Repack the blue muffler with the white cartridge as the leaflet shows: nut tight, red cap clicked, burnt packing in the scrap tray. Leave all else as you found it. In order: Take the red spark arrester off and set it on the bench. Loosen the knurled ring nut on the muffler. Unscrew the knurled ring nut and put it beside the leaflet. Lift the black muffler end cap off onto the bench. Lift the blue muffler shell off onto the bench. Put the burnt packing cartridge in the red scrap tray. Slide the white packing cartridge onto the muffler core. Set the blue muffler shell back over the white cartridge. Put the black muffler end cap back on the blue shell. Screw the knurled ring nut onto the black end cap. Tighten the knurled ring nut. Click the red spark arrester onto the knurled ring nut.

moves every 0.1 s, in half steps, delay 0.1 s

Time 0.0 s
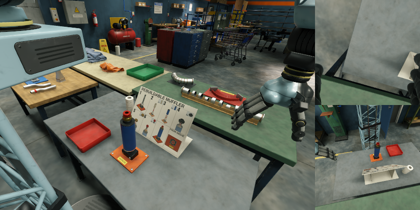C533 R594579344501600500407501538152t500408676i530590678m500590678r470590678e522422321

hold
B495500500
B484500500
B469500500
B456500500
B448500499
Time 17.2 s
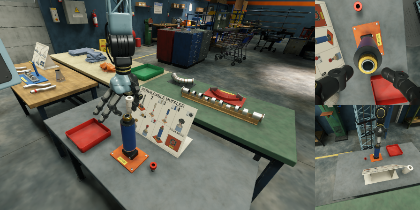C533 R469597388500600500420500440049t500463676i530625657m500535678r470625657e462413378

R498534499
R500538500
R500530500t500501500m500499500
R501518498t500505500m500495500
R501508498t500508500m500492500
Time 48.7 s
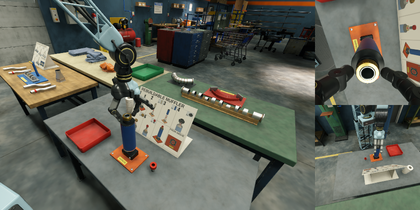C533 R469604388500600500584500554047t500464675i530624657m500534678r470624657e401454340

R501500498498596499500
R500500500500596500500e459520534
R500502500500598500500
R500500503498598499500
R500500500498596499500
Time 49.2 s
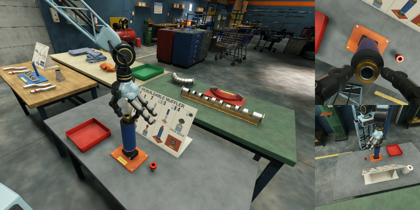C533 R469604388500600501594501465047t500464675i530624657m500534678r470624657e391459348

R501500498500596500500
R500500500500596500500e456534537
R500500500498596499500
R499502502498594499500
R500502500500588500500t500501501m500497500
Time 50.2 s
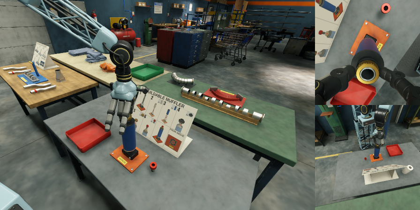C533 R469604388500600500478500403039t500467676i530624657m500530679r470624657e374474363

Rt500505499m500489497r500499501
Rt500515494i500496503m500471489r500494505
Rt500525490i500492506m500458481r500493506
R500500500t500524490i500492507m500461482r500492506
R500500500t500523491i500492506m500462483r500492506
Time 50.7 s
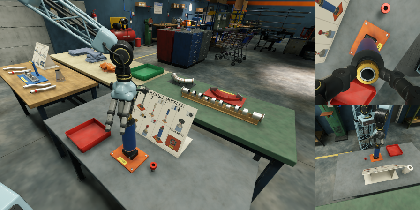C533 R469604388500600500478500402034t500471675i530619662m500528678r470619662e374474363

Ri500492506m500463484r500492506
Ri500492506r500492505
Ri500498502r500492505
Rt500522492r500492505
R500500500500480500500r500492505e504494495
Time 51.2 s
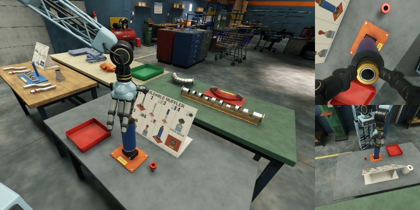C533 R469604388500600500478500402034t500471675i530608670m500528678r470607670e374474363

R500500500500442500500i500499500r500492505
R498500499502414501500i500498501r500493504
R498500499502404501500i500496502e539460462
R498500499500402500500i500495503r500498501
R498500499500402500500
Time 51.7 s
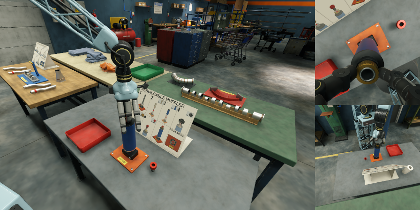C533 R469604388500600500542500409034t500470675i530605671m500528678r470597676e380467358

R500500497502402501500i500495502r500499500
R500500497502402501500
R500500497500402500500e539476469
R500500497500402500500i500495502r500498500
R500500497500402500500
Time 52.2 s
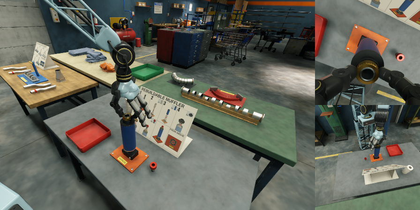C533 R469604388500600500598500479034t500470675i530599674m500527678r470596676e391459348

R500500497500402503500
R501500498500404503500
R501500498502404501500e532488474
R501500496500402500500
R501500498500402500500
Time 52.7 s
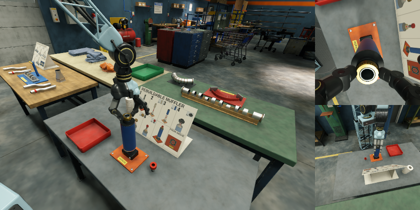C533 R468604388500600500576500565034t500470675i530595676m500527678r470594676e401454340

R501500498499402502500
R502500497499402502500
R501500498502404501500
R501500498502406501500
R501500498500406500500
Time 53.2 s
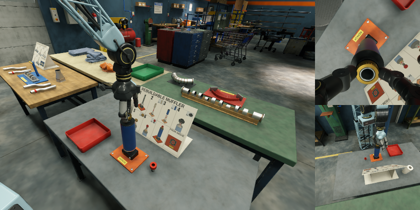C533 R468604388500600500494500600034t500470675i530595676m500527678r470594676e410451333

R503500500500408500500e523498487
R503500500499408502500
R503500500500406500500
R503500500500406500500
R500500500500408500500
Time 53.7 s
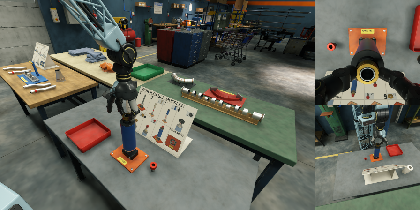C533 R469604388500600500419500558034t500470675i530595676m500528678r470594676e417450328

R502502501500408500500
R500500500502406501500
R500500500502406501500e524500485
R500502500500418500500t500514495m500477492
R500500500500444500500t500502499m500496499
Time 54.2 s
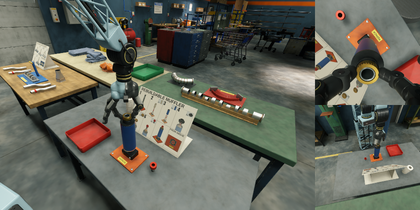C533 R469604387500600500403500475034t500470675i530595676m500527678r470594676e424450323

R500500500500468500500t500499500m500501500
hold
Rt500499500
Rm500500499
Rt500496500i500502499m500504500r500502499
Rt500494500i500514493m500506500r500514493
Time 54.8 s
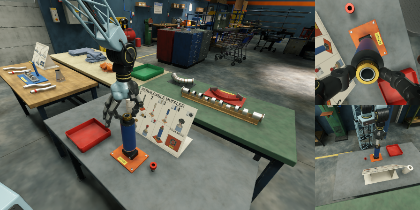C533 R469604388501600500411501455039t500468676i530595676m500530678r470594676e426450322

Ri500520489r500517491
R500500500500508500500t500498500i500520488m500502500r500521488
R500500500500542500500i500515489r500514490
R500500500500578500500i500510491r500512491
R499500502500592500500i500507494r500508493
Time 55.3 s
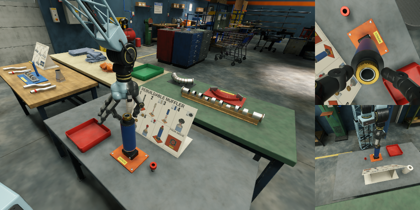C533 R469604388500600500403500476049t500463676i530619662m500535678r470617663e425450323

R500500500500594500500r500506495
R500500500498594499500i500503498
R500500500498592499500e470504522
R500500500500592500500
R500500500500592500500
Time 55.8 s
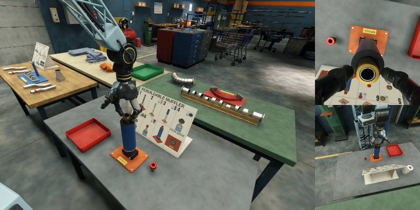C533 R469604388500600500420500560048t500463676i530625657m500535678r470624657e418450327

R501500498500592500500
R500500500500592500500
R500500500498594499500e469506524
R500500500498594499500
R499500502500596500500
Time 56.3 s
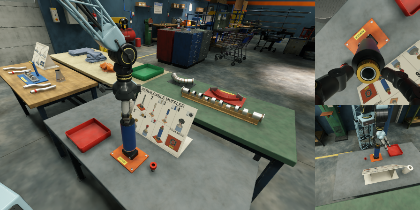C533 R469604388500600500496500600048t500463676i530625657m500535678r470624657e411451332

R500500500500596500500
R500498500500596500500e466510524
R500500500500596500500
R498500499498598499500
R501500498498598499500
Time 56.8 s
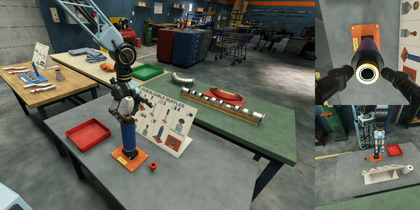C533 R469604388500600500577500564048t500463676i530625657m500535678r470624657e403454338

R500500500500596500500
R499500502500596500500e461518531
R500500500500596500500
R500500500498596499500
R500500500498598499500
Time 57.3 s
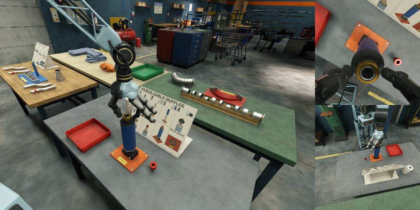C533 R469604388500600501597500476048t500463676i530625657m500535678r470624657e393458346

R500500500500598500500e456528537
R500502500500596500500
R500502500500596500500
R502500501498596499500
R500500500498594499500
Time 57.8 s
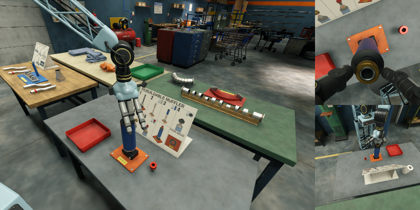C533 R469604387500600501539501408048t500463676i530625657m500535678r470624657e382465355

R500500500500590500500t500501500m500499500e459542537
R500500500500568500500t500504500m500495500
R502500501500540500500t500505500
R500500500500518500500m500495500
Rt500504500m500499500
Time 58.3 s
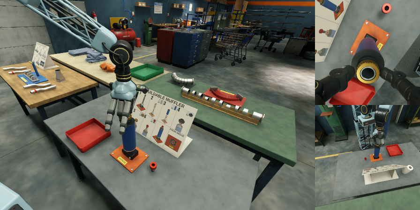C533 R469604388500600500478500402041t500466676i530625657m500531678r470624657e373474363

Rt500504500m500501500
Rt500504499m500493498
R501500498500494500500t500515496i500497503m500475492r500496504
R501500498500464500500t500525490i500493506m500460483r500493506
R500500500500428500500t500529488i500491508m500457479r500492506
R500500500500408500500t500530488i500492506m500457479r500492506
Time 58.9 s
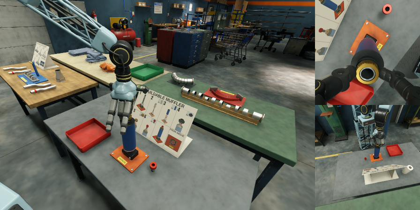C533 R469604388500600500489500401035t500469675i530622659m500528677r470621660e374473362

R500498500500404500500i500492506r500492506e540462465
R500498500500402500500i500493505r500492505
R501498498502402501500i500497502r500492505
R501498498502402501500r500492505
R501498498500404500500i500501499r500492505e537476468
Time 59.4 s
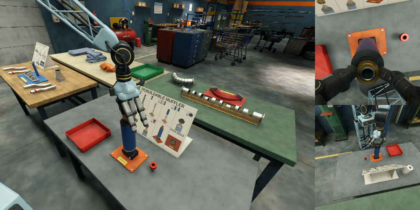C533 R469604388500600500571500429034t500470675i530607671m500528677r470608669e386462352

R501498498500404500500r500492505
R501498498502402501500r500492504
R501500498502402501500
R501498498500404500500
R501498498499404502500r500497501e533488477
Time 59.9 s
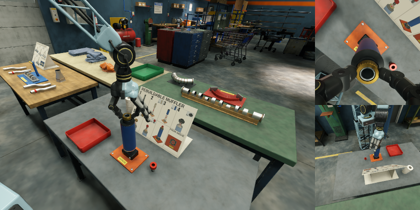C533 R469604388500600500599500514034t500470675i530603674m500528677r470597675e397456343

R501500498500402503500
R501500498502402501500
R501498498500402500500
R501500498500404500500
R501500498499404502500e527494481
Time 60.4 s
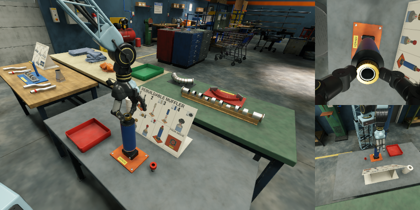C533 R469604388500600500548500588034t500470675i530603674m500528677r470594676e406452336

R501498498499404502500
R500500500499406502500
R501500498502408501500
R501500498502408501500
R500500500500406500500e521496486
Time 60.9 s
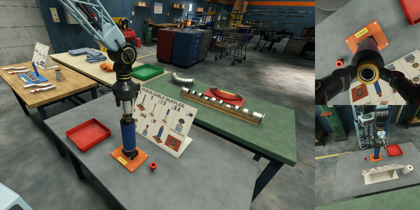C533 R469604388500600500461500592034t500470675i530603674m500528677r470594676e414451330

R500500500499406502500
R500500500499408502500
R500500500500408500500
R500498500500406500500
R500500500500406500500
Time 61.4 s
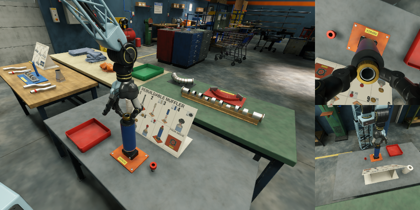C533 R469604388500600500404500528034t500470675i530603674m500528677r470594676e420450326

R500500500502408501500t500526490m500461483
R498498499502428501500t500512496i500502499m500481494e514498488
R498500499500454500500t500499500i500501500m500499500
R498500499500478500500m500501500
hold
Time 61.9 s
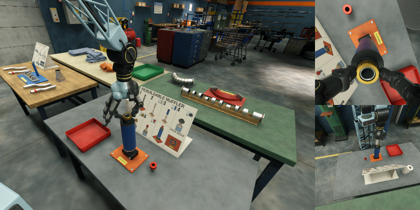C533 R469604388500600500409500458036t500469675i530603673m500528677r470594676e425450322

Rt500500499i500499500
R500500500500500500500t500499500i500503498m500502500r500506497
Rt500496500i500504498m500504500
R500500500500502500500r500505498
R500500500500528500500i500502499m500502500
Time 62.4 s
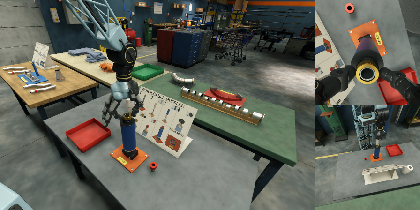C533 R469604388500600500411500455041t500467675i530605672m500531678r470598674e426450322

R500500500500566500500i500509494m500501500r500512493
R500500500498588499500r500516490
R499500502498594499500m500501500r500518488
R499500502500594500500i500511491r500513491
R500500500500592500500t500499501i500509492r500509493
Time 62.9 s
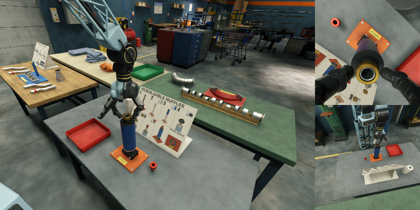C533 R469604388500600500401500513046t500464675i530613667m500534678r470615665e422450325

R501500498498592499500i500509493r500505495e470504520
R500500500498594499500i500508493r500503497
R499498502500594500500i500507494
R501498498500592500500
R501500498498592499500i500503497
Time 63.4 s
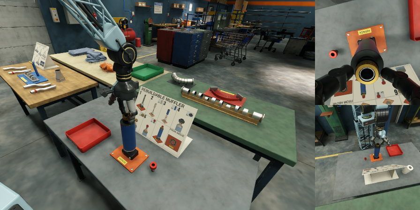C533 R469604388500600500448500585048t500463676i530622660m500534678r470624657e415451330

R500500500498592499500e469506524
R499500502498592499500
R500500500500594500500i500503497
R500500500500596500500
R500500500500596500500
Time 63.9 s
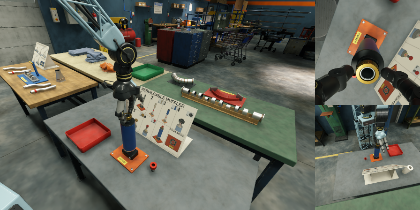C533 R469604388500600500533500594048t500463676i530622659m500534678r470625657e407452335

R500500500498596499500e464512528
R501500498498596499500
R500500500500598500500
R498500499500598500500
R500500500498596499500e457518533
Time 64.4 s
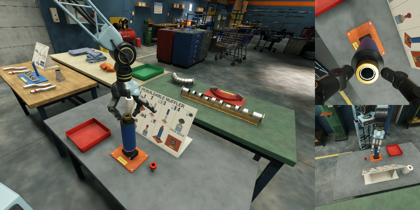C533 R469604388500600500595500530048t500463676i530622659m500534678r470625657e399455342

R499500502498596499500
R499502502500598500500
R501502498500598500500
R501500498498596499500e455530536
R499500502498596499500
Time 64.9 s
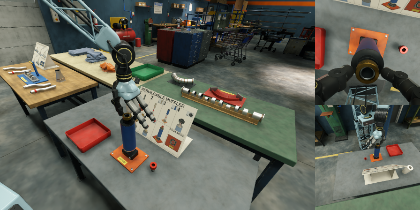C533 R469604387500600501581501442048t500463676i530622659m500534678r470625657e388460350

R499500502500596500500
R502500501500594500500t500501500i500502498e458538538
R503500500500572500500t500505500m500496500
R499500502498544499500
R501500498500520500500t500505500
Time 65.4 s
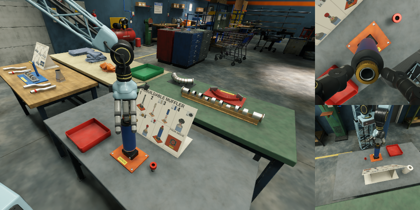C533 R469604388500600500510500401046t500464676i530622660m500534678r470625657e377470359

R501500498500506500500t500505500m500496501
Rt500505500m500496500
Rt500501500m500495500
R500500500500496500500t500509497i500502498m500487496r500498502
R500502500500466500500t500520493i500499501m500471489r500494505
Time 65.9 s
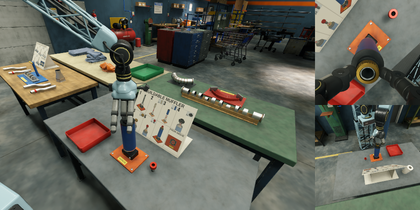C533 R469604388500600500501500400037t500469676i530621660m500530678r470625657e376471360

R500500500500428500500t500529488i500495504m500459480r500493506
R501500498500408500500t500527489i500492506m500460481r500492506e538464466
R501498498502402501500t500528489i500492506r500492506
R501498498502402501500i500492506m500460482r500492506
R501498498500404500500t500529489i500492505m500458481r500492505e538472466
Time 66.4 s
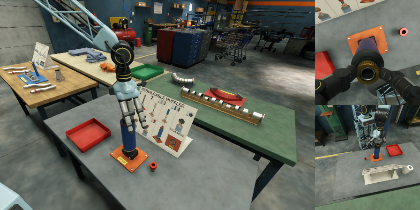C533 R469604388500600500560500420033t500471675i530614666m500528677r470616664e384464354

R500498497500404500500r500492505
R501498498500402500500i500497502m500459481r500492505
R501498498502402501500t500528489i500495503r500492505
R501498498502404501500m500460481r500492505e535484471
R501498498502404501500t500527489i500497501m500460482r500493504
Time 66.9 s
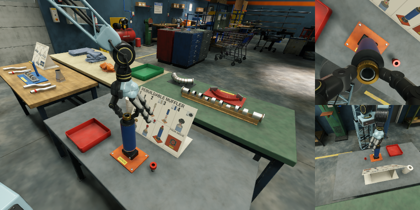C533 R468604388500600500600500500033t500471675i530606671m500528677r470604672e395456344

R501498498500404500500i500499501m500461482
R501500498500404500500i500498501
R501500498499404502500
R501498498499402502500i500501499r500499500
R501498498502402501500i500500499m500460482
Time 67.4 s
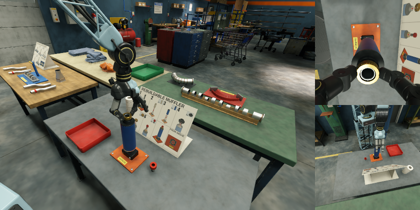C533 R468604388500600500561500579033t500471675i530600674m500528677r470597676e404453337

R501500498502404501500i500499500r500499500e527492481
R501500498499404502500i500497501r500498500
R500498500499406502500i500495502
R501498498500408500500
R500500500502408501500
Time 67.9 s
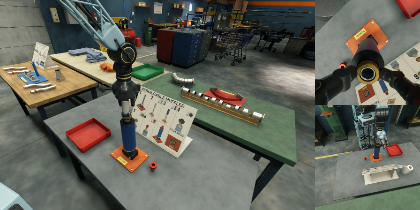C533 R469604388500600500474500597033t500471675i530599675m500528677r470594676e412451331

R500500500500406500500
R500498500500406500500
R500498500500408500500e521498486
R500500500500408500500
R500500500500408500500
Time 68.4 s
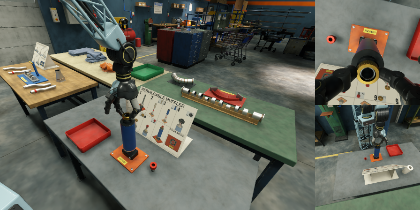C533 R469603388500600500409501541033t500471675i530596676m500528677r470594676e419450326

R500500500500412503500
R500500500500436503500
R500500500500460500500
R498496499500470500500
R498494499500470500500
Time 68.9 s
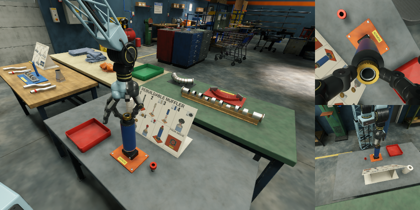C533 R469604388500600500403500475033t500471675i530596676m500528677r470594676e425450323

R500494500500474500500e498498493
R499494502500480500500
R499496502500490500500
hold
hold
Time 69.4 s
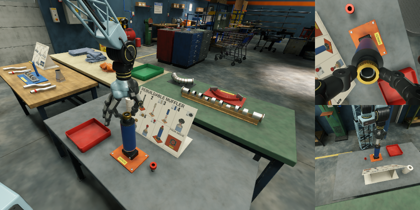C533 R469602388500600499410500455033t500471675i530596676m500528677r470594676e425450321

R500486500
R500472500
R498462499502502501500
R500454500500506500500
R502434504500512500500
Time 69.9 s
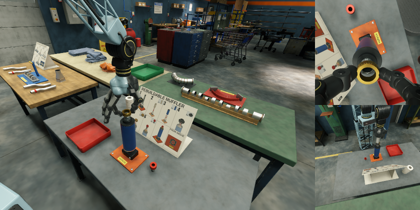C533 R469597388500600500410500456033t500471675i530596676m500528677r470594676e423448318

R504414511500520500500
R511412526500524500500
R516426542499524502500
R520464563499524502500
R520502576498524499500
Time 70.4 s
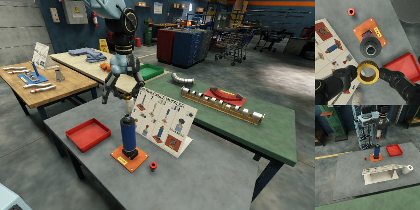C533 R471577393500600500404500473033t500471675i530596676m500528677r470594676e417444312

R515542582498524499500
R506568580500526500500
R499582570500528500500e520546583
R493588562501528498500e512546580
R483592558501526498500e508546574
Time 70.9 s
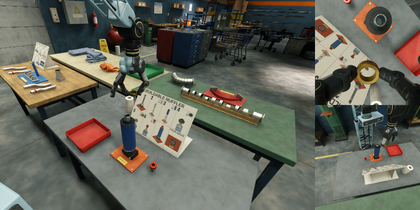C533 R474588413500600499400500497033t500471675i530596676m500528677r470594676e425454332

R480594553501526498500e505548572
R476596545503528500500e500550568
R471598541503528500500e496550565
R466598537501528498500e494552564
R463598535501528498500e490552563
